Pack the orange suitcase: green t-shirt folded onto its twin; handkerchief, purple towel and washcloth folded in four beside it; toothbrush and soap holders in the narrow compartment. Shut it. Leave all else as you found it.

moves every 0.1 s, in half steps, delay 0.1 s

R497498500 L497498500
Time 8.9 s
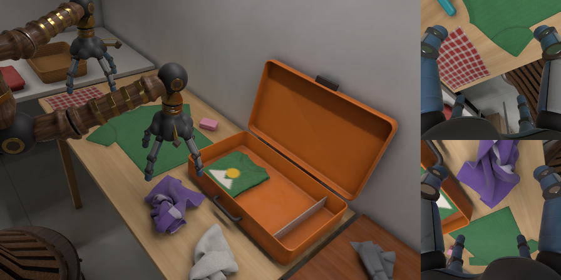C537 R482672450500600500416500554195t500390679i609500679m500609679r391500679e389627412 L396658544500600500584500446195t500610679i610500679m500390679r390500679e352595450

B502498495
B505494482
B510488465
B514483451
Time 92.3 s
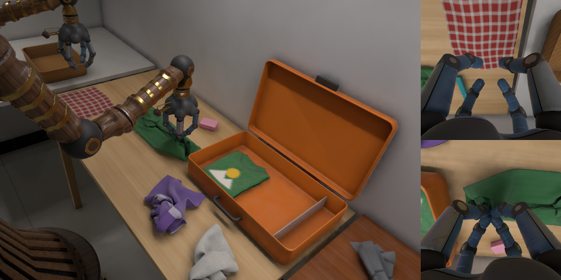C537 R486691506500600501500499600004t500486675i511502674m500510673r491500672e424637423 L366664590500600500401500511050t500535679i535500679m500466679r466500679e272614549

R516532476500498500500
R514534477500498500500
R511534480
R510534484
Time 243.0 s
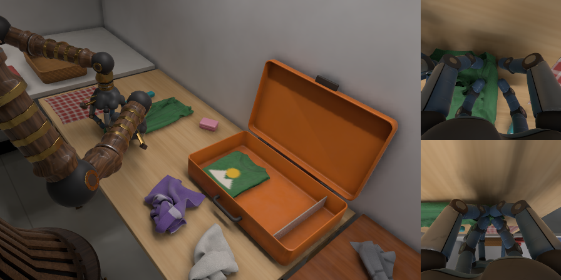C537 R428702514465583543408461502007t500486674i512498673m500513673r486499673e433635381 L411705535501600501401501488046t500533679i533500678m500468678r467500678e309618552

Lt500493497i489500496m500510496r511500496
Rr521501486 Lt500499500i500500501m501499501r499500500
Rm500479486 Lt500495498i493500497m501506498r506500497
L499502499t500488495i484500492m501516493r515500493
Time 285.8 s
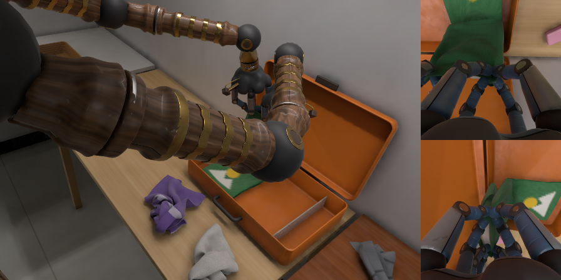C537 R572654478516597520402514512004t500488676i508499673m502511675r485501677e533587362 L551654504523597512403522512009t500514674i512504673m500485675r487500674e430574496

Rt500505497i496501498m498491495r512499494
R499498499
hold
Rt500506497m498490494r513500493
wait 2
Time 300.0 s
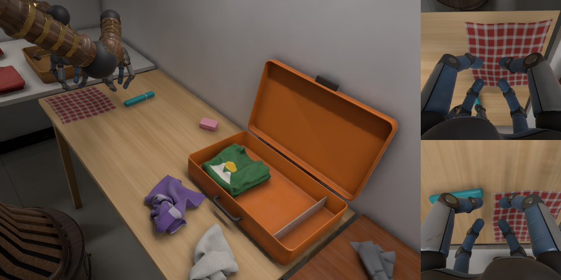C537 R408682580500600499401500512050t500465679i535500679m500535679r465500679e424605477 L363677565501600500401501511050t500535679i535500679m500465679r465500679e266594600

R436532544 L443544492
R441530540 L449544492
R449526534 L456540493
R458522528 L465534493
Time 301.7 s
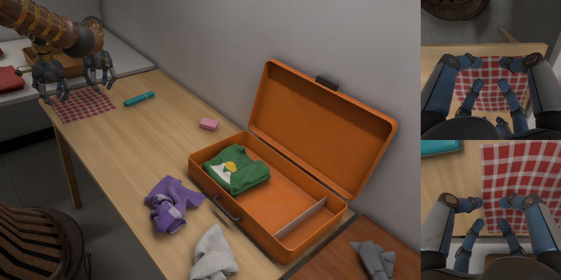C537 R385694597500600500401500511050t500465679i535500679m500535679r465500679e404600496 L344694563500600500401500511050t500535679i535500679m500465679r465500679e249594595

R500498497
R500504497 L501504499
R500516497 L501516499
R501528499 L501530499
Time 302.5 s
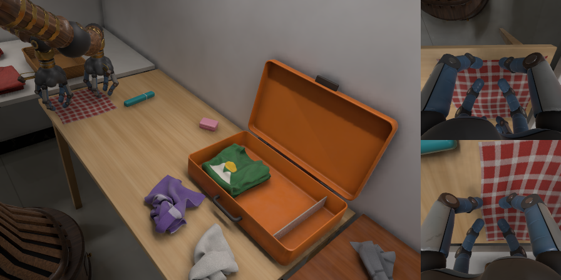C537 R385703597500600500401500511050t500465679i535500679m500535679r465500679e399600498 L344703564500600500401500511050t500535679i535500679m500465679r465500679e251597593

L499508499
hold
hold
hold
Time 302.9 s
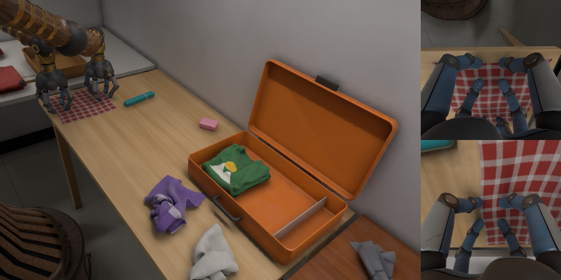C537 R386706597500600500401500511050t500465679i535500679m500535679r465500679e397600499 L344706564500600500401500511050t500535679i535500679m500465679r465500679e252598592

hold
R500500497 L501500499
R499502496 L500502497
R499502496
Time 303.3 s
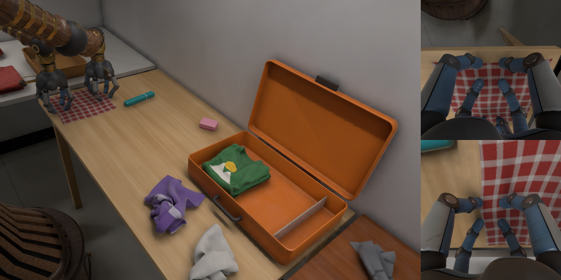C537 R386706597500600500401500511050t500465679i535500679m500535679r465500679e397600499 L344706564500600500401500511050t500535679i535500679m500465679r465500679e252598592

L500500497500498500500
R501500496
L499500499
R500502497 L499502499
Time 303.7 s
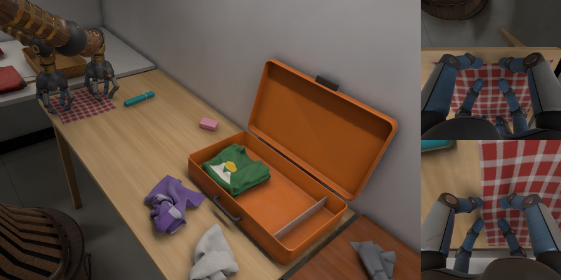C537 R386707597500600500401500511050t500465679i535500679m500535679r466500679e397600499 L344706564500600500401500511050t500535679i535500679m500465679r465500679e252599592

hold
hold
Rt500502499i499500499m500498499r501500499 L501502499t500499499i498500499m500502499r502500499
Rt500506497i493500497m500493497r507500497 Lt500495498i492500497m500508497r508500497
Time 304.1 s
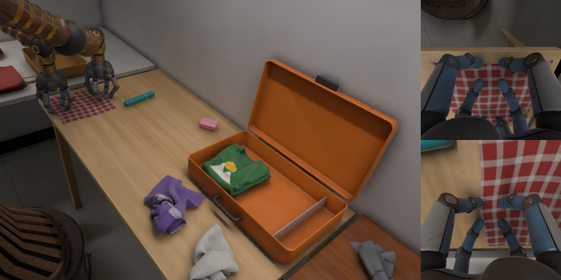C537 R386707597500600500401500511050t500465679i535500679m500535679r466500679e396600499 L344707564500600500401500511050t500535679i535500679m500466679r465500679e252599592

Rt500510495i486500494m500486494r514500494 L499502499t500489495i484500493m500516493r516499493
R499500496t500514494i480500491m500480491r520500491 Lt500484493i477500489m500523489r523500489
R499498496t500513495i481500491m500481491r518500491 Lt500487494i481500490m500519490r520500490
R499498496t500508497i489500495m500489495r511500495 L500500497t500509505i510500506m500490506r490500506
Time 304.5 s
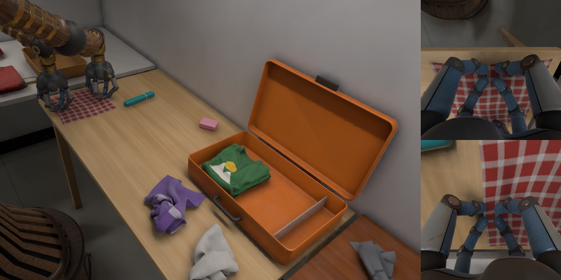C537 R386707597500600500401500511021t500478673i519500672m500518672r482500672e396600499 L344707564500600500401500511017t500521673i516500670m500484670r484500671e252599592

R499500496t500501501i499500501m500499501r501500501 L500502497t500513507i519500510m500481510r481500510
Rt500486507i519500510m500519510r481500510 L500502497t500511506
R500500497t500489507i514500509m500514509r485500509 L499504496i505500503m500495503r495500503
R500500497i511500506m500512506r488500506 Lt500499500i494500498m500506498r506500498
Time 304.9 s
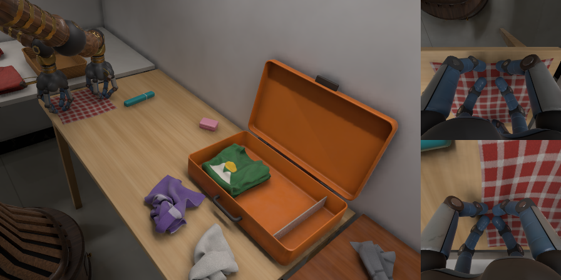C537 R386708597500600500401500511025t500477675i522500675m500521675r479500675e396600499 L345707564500600500401500511035t500527677i527500677m500473677r473500677e252599592

R501504496t500495502m500505502 L499504499t500494497i486500494m500514494r514500494
Rt500500501i498500500m500498500r502500500 Lt500490495i482500491m500518491r518499491
R501504496t500504498i491500496m500491496r509500496 Lt500486493i479500488m500522488r522500488
Rt500511495i482500491m500482491r518500491 L500500497t500488494i483500490m500517490r517500490
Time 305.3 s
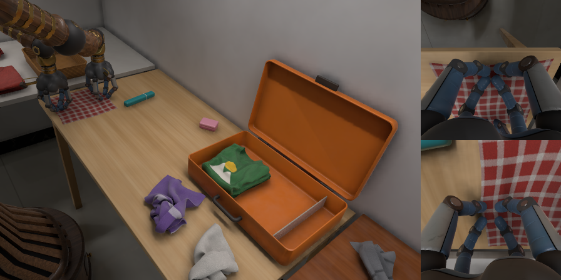C537 R386707597500600500401500511028t500476677i524500676m500523676r476500677e396600500 L344708564500600500401500511012t500519673i512500670m500488671r488500670e252599592

R500498497t500514493i479500488m500478488r522500488 Lt500511507i515499509m500486509r485499509
Rm500485491 Lt500511507i512498508m500488508r488498508
Rt500507497i490501495m500490495r510501495 Lt500501502i500499501m500502500r501498501
Rm500490495 Lt500490495i481500489m500519489r519500489
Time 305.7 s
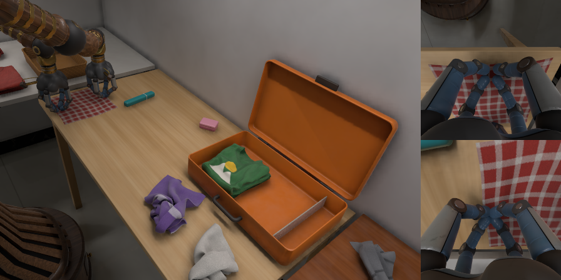C537 R386707597500600500401500511004t500486672i510499670m500510670r490499670e396600500 L345707564500600500401500511019t500520675i518500675m500482675r482500675e252599592

Ri490501495r510501495 L499502499t500486492i476500485m500523485r524500485
Rt500506497m500489494 Lt500509506i514500507m500486507r486499507
Rt500503499i495501498m500495498r505501498 Lt500511507i516498508
R499494496t500501500i498501499m500497499r502501499 L500496497m500486507
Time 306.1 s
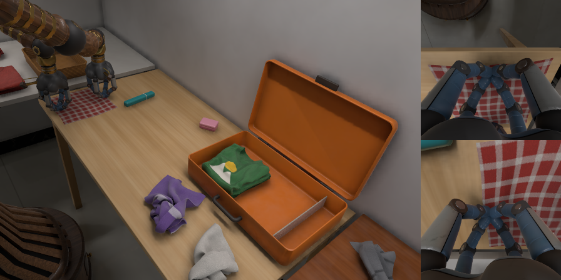C537 R386707597500600500401500511004t500486673i510499671m500510671r490499671e396600500 L345708564500600500401500511011t500516674i514501674m500485674r486501674e252599592

R499492496t500496502i504501503m500504503r496501503 L499498499t500510505r491500504
R500490497t500487504i516501506m500516506r483501506 L499496499t500515504i510500502m500488503r487500503
R500486497t500482504i524501506m500524506r476501506 L499492499t500522503i517500502m500481502r480500502
R500484497t500478503i526501504m500526504r474501504 L499488499t500523500i520500500m500477500r476500500
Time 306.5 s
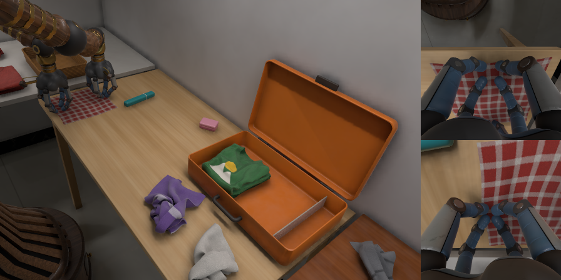C537 R386706597500600500401500511022t500477677i519499676m500519676r481500676e397600499 L345706564500600500401500511037t500529680i527500679m500473679r473500679e252599592

R500486494t500481501i521501502m500521502r479500502 L500486497t500516499i516500500m500484500r484500500
R500488494501500499500r487500501 L500488497499500501500t500505499i508500500m500492500r493500500
R501492496503500497500 L499492496497500503500t500498500m500499500
R503494500503500497500 L496494493497500503500r501500500
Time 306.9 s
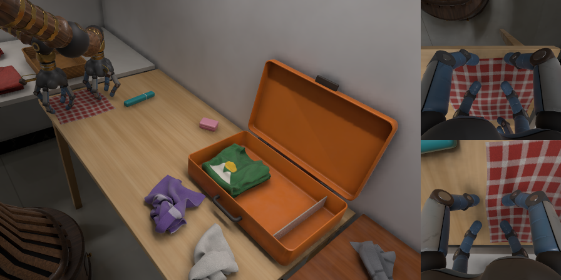C537 R386703597501600501401501511068t500456678i543500679m500543679r457500679e399600498 L344704564499600499401499511074t500548679i544500679m500455679r454500679e252598593

R507496501504500496500 L493494493497500506500t500498500
R510496504503500494500 L490494490497500506500
R510496504503500494500 L489496489496500504500
R511494506 L487498487
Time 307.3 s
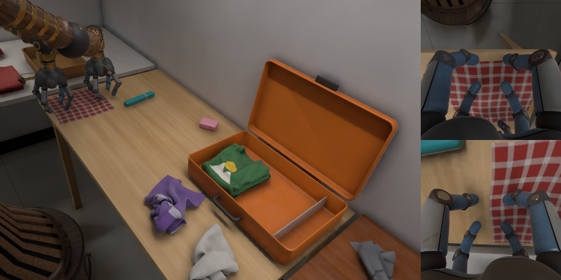C537 R388703599504600503401504511070t500455678i544500679m500544679r455500679e399600497 L343703562496600497401496511070t500545679i545500679m500455679r455500679e252597594

R511496503503500497500 L489498489499500504500
R508496503503500497500 L490498490
R507498501 L493498493499500501500
R504498501501500499500 L494498494499500501500
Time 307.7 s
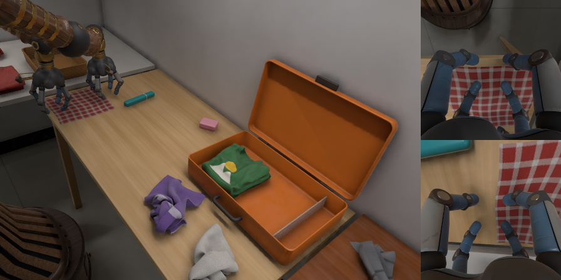C537 R390703600506600505401506511070t500455678i544500679m500544679r455500679e400600498 L340703560494600495401494511070t500545679i545500679m500455679r455500679e252597594

hold
hold
L500500497
R500502497 L500504497
R500508497 L500508497
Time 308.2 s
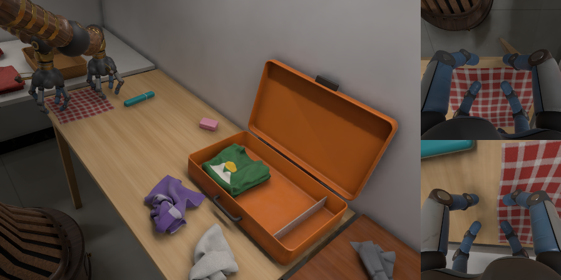C537 R390703601507600505401506511070t500455678i544500679m500544679r455500679e399600498 L340703560493600495401494511070t500545679i545500679m500455679r455500679e252597594

R499508496 L500510497
R499508496 L500508497
L500504497
hold
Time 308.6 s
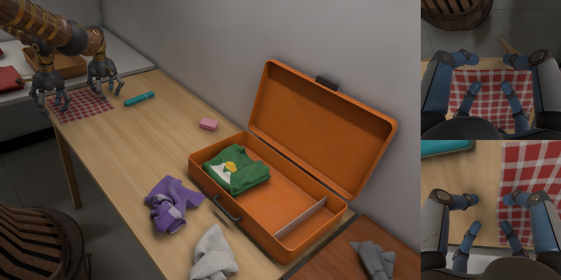C537 R390705601507600505401506511070t500455678i544500679m500544679r455500679e398600499 L340705560493600495401494511070t500545679i545500679m500455679r455500679e252598593

hold
hold
R500500497 L500500497
L500502497
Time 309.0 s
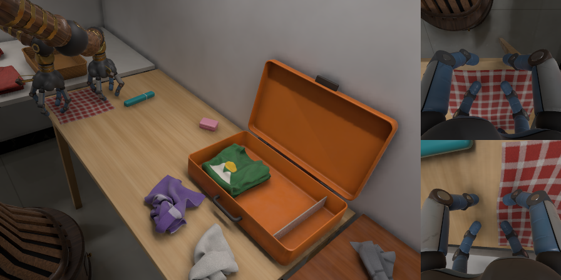C537 R390705601507600505401506511070t500455678i544500679m500544679r455500679e398600499 L340706560493600495401494511070t500545679i545500679m500455679r455500679e252598593

R500500497 L499504499
R501502496 L499506499
hold
R501502496
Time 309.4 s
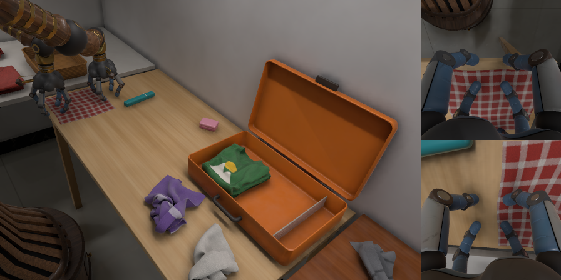C537 R391706601507600505401506511070t500455678i544500679m500544679r455500679e397599499 L340706560494600495401494511070t500545679i545500679m500456678r456500679e252598593

R500502497m500501500
R500502497 L497506497m499499501
hold
Lr499499501
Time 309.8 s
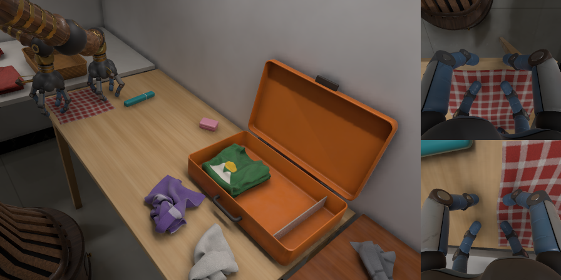C537 R391706601506600505401506511070t500455678i544500679m500544678r455500679e397599500 L340706560494600495401495511070t500545679i545500679m500456678r456500679e252598593

R499504496i499500500m500500501r501500500 Lt500497499i497500499m500502500r502500500
Rt500504499i494500498m500494498r507500498 L500504497t500494498i492500498m500507498r507500498
R497502494t500510497i486500496m500486496r515500495 L501504499t500490497i486500496m500513496r513500496
Rt500517493i475500490m500476490r525500489 L501504499t500486495i480500493m500520493r520500493
R499500496t500515494i478500491m500479491r521500491 L500502500t500488495i483500493m500518493r518500493
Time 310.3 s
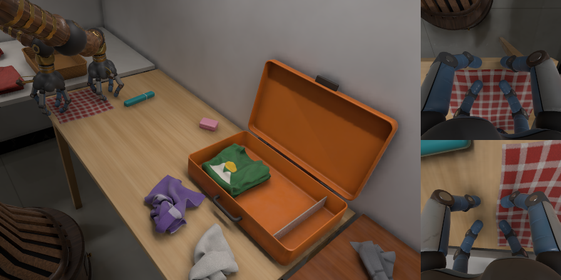C537 R390707600507600505401506511054t500462676i535500676m500535676r465500676e397600499 L340707560494600495401494511053t500537677i535500676m500464676r464500676e252598593

R497498494t500495504i509500505m500509505r491500505 L501500499t500491497i488500495m500512495r512500495
R496498493t500493505i510500507m500509507r490500507 L501502499t500509505i511500506m500489506r489500506
R499500493t500491505i515500507m500514507r485500507 L501502499t500511506i516500508m500484508r484500508
R500502494t500498501i504500502m500504502r496500502 L501504499t500508504i511500506m500488506r489500506
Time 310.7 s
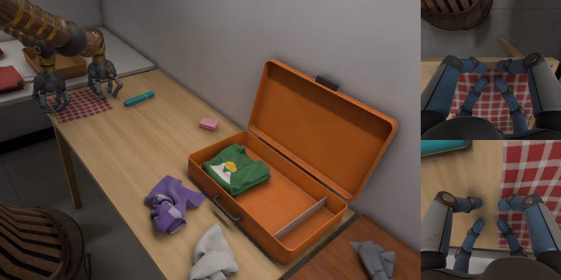C537 R390707600507600505401506511049t500464678i532500677m500532676r467500677e397600499 L340708561493600495401494511040t500533676i528500675m500473674r473500674e253599593

R497504494t500503499i497500499m500498499r504500499 Lt500501501i505500502m500491504r491500504
Rt500509496i489500496m500490496r513500495 L503508500t500500501i501500500m500493503r493500503
R497504494t500515494i481500491m500481492r522500490 L501506501t500496498i494500498m500499501r499500501
R497502494t500512495i483500492r518500492 L503506503t500489496i485500494m500508498r508499498
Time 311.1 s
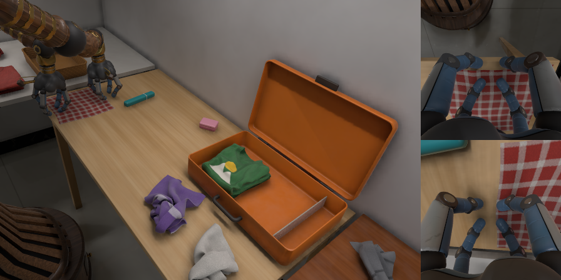C537 R389707600507600505401506511039t500469676i526500675m500527674r473500675e396600499 L341707560493600495401494511047t500537679i535500678m500471675r471501675e253598593

Rt500513494i483500491m500483491r518500491 L504504501t500481491i474500487m500519491r520500491
R499498496t500490506i515500509m500514508r485500509 Lt500481491i473500485m499523488r523499488
R497498494i517500510m500516510r484500510 L501500499t500487493i481500490m500518490r519500490
Rt500494504i508500506m500507506r492500506 Lt500498500i497500501m500503500r503500500
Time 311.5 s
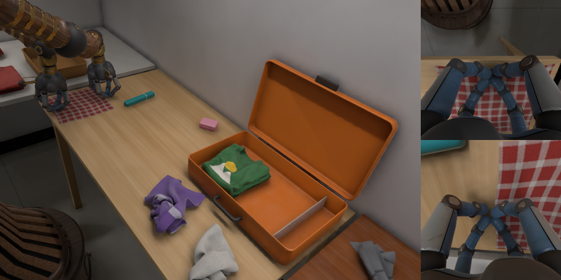C537 R389708599507600505401506511025t500474675i519500673m500519673r481500673e397601498 L341708561493600495401494511008t500517669i510501666m500489667r490501667e254599593

R499502493t500508497i491500497m500491497r512500495 L500498500t500514510i521499513m500481512r480499512
R499506493t500518491i479500489m500480489r524500486 L501500501t500511507i513499509m500488508r488498508
R497504494t500516492i478500488m500479488r523500486 L503502500t500510506i515499508m500487508r486499508
Rt500509496i488500493m500488493r512500493 Lt500504502i503499502m500494504r494500504
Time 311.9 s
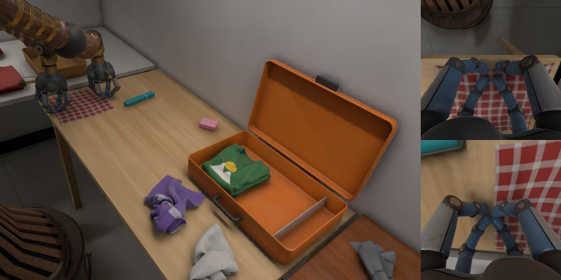C537 R389708599507600505401506511009t500482671i511499670m500511670r490499669e397601498 L342708561493600495401494511026t500525676i522501676m500480674r480500674e254599593

Rt500487509i518501510m500518510r481502511 L500504500t500498500i495499499m500500501r501500501
R500496497t500488508i519502510 Lt500492497i487500494m501507497r508500497
Lm500508497
Rt500493504i513500506m500513506 Lt500496498i494500497m500505498r505500498
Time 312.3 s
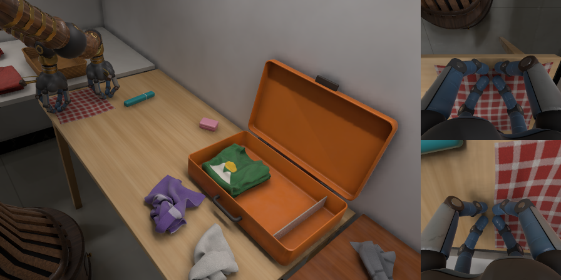C537 R388707599507600505401506511024t500475677i519500675m500519675r476500678e397601498 L342708562493600495401494511019t500522675i516500674m500483673r484500673e254599593

Ri512499505m499513505 L500502497t500508505i514500506m500488506r487500506
Rt500496502i512499505m499514506 Lt500511506i515500507m500486507
Ri513499505m499514505 Lt500512506m500487506r486500506
Ri513499505m498514506 Lt500511505i506500503m500488506r487500506
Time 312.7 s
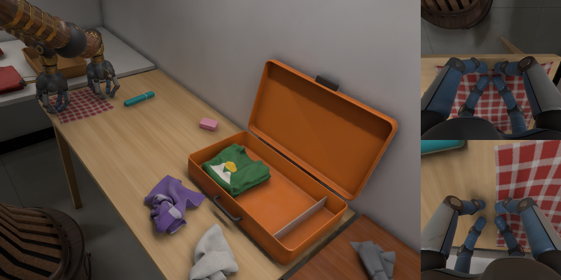C537 R388707599507600505401506511032t500471680i523501677m501523676r472500679e397601498 L342707562493600495401494511024t500524677i524500677m500480675r480500675e255599593

Rm498514506 Lt500509504i504500502m501488505r488500505
Ri514498506m498515506 Lt500508504i504500502m501487506r487501506
Rt500500499m497516507 Lm502486506r486501506
Rt500501499i515497506 Lt500507503i503500501m503485506r485502506
Rt500502499i515496506m497517507 Li503500501m503484506r484502506
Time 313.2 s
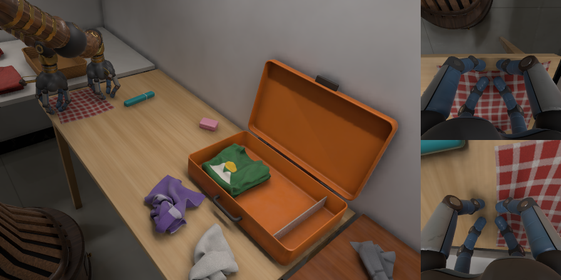C537 R389707599507600505401506511035t500470680i525502677m501525677r472500679e397601498 L342707561493600495401494511031t500528679i528500679m498478676r477498676e255599593

Ri516496506m497517507 L497508500m504483506r484503506
R499508493m496518507 L497506500m504483507r483504507
Ri517495506 Li499500500m505483507r483505507
Rm496518506 Lt500501500i498500499m505484506r483505506
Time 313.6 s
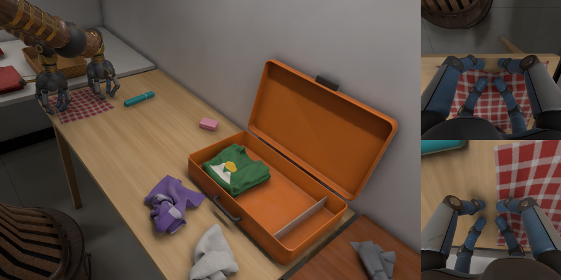C537 R389706599507600505401506511034t500472679i526502678m501526678r472500679e397601498 L342707561494600495401494511039t500533681i530500680m498474678r475498678e254598593

R500498497500500500500i516495506m495518506 L500498497500500500500t500499499m505484506
Ri516494506m495518506 Lt500498499m505483506r483506506
Lt500496498r489504504
Ri508497503m497509503 L499506499t500496498m502491503r492503503
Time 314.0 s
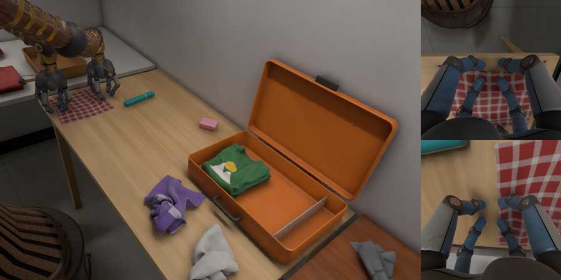C537 R389705600506600505401506511043t500472679i534499681m499534681r472500679e398601498 L342706561494600495401495511045t500531680i528500679m501467681r467501681e254598593

Ri507498502m498507502 Lm502492503r494502502
Rt500499500i507498501r499500500 Lt500500499i501500500r493502502
R499498496t500498500i508498501m498508501r497500500 L499498499t500502500i502500500m501491502r492502502
R500486494t500499500i505499501m499506501r499500500 L499486499t500501500m501492502r493502501
R499480496t500496500i502501499m500506500r496500500 L500480497t500503500i504500500m500492500r496500499
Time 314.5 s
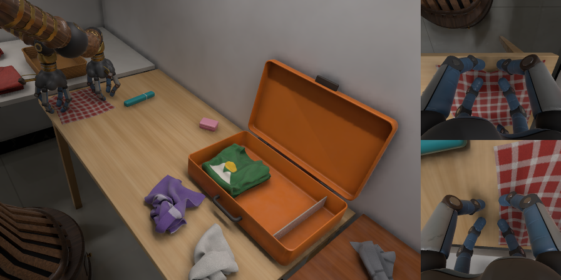C537 R389705600506600505401506511049t500470679i539497682m497539682r471500679e398601498 L342705562494600495401495511048t500530679i529500679m503462682r463502682e254598594

R499480496t500499500i493502497m502494497r499500500 L500482494t500501500i502500500m498504497r505498497
Rt500494500i498502497m502497497r493500500 L497488494t500507500i506500500m498503497r501498498
Rt500489500i505502498m502502497r489500500 Lt500511500i511500500m498498497r495498498
Rt500485500i512501499m501511499r484500500 L497498497t500516500i516500500m499490499r488499499
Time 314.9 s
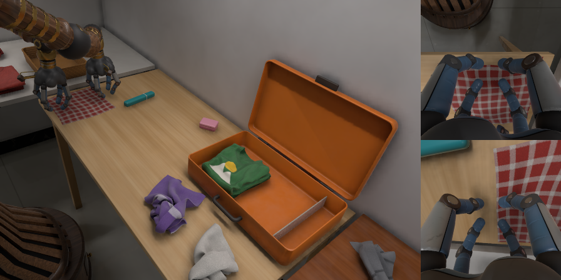C537 R389702599507600505401506511051t500466679i536499679m499537680r467500679e400601497 L342702561494600495401494511053t500535679i534500679m501462680r464501679e253597594

R500496497501500499500t500483500i516501500m501516500r482500500 L497500497t500517500i518500500m499484499r484500499
Rt500483500i518500500m500518500r481500500 L496500496499500501500t500517500i518500500m500482500r482500500
Rt500483500i519500500m500518500r481500500 L497500494t500517500i518500500m500482500r482500500
R499500496t500483500i519500500m500518500r482500500 L497500494t500517500i519500500m500482500r481500500
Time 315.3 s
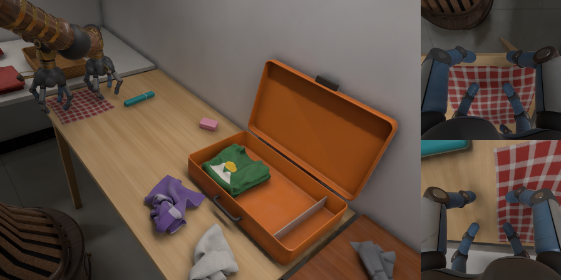C537 R389702599507600506401507511091t500444679i554500679m500555679r445500679e400601496 L341702561493600494401494511092t500556679i555500679m500445679r445500679e253596594

Rt500486500i515500500m500515500r485500500 L494500494t500513500i515500500m500485500r485500500
R499498496501500499500 Lt500508500m500491500
L496498496500500503500r496500500
L497498494
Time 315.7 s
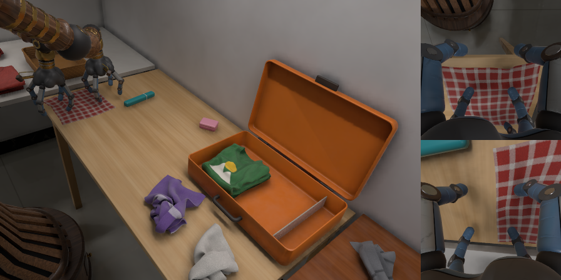C537 R388702599508600506401507511123t500428679i571500679m500571679r429500679e400602496 L340702561493600494401493511123t500571679i571500679m500429679r428500679e253596594

L497500494
L496500496
R500498497501500499500 L496498496
L494498494
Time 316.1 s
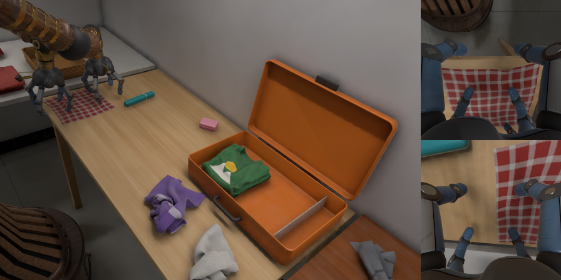C537 R389702599508599506401507512124t500428679i572500679m500572679r428500679e401602496 L340702560492599494401493511124t500572679i572500679m500428679r428500679e253596594

L494500494499500501500
R499500496 L497500494
L499500496
R500498497501500499500 L496498496
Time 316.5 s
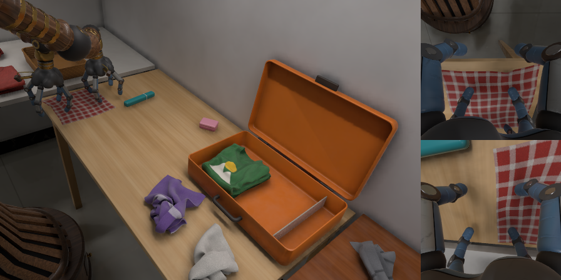C537 R388702599508599507401508512124t500428679i572500679m500572679r428500679e401602496 L339702559491599493401492511124t500572679i572500679m500428679r428500679e252596594

L496498496
R499498496 L496498496499500501500
L497500494
R500498494501498499500 L496500496
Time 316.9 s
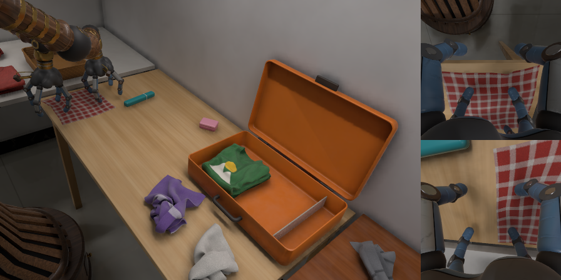C537 R388702599509599507401508512125t500428679i572500679m500572679r428500679e401602495 L338702559491599492401492511124t500572679i572500679m500428679r428500679e252596594

hold
L499498496
L497498494
R500500497
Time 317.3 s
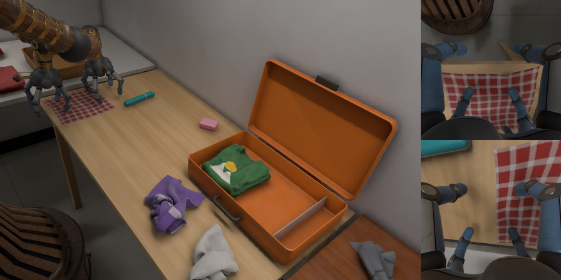C537 R388702599510599508401509511125t500428679i572500679m500572679r428500679e401603495 L337702558491599492401491511124t500572679i572500679m500428679r428500679e252596594

hold
hold
R500504497 L500506494
R500510497 L501512493
